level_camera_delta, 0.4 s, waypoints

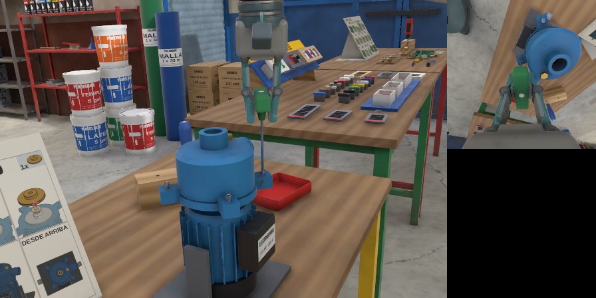R 51 149 626, -1 100 4, -100 -1 3, 20. Base. Camera 451, -2 31 95, 100 5 0

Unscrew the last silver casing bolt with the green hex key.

R502501501500374500491 B500500500
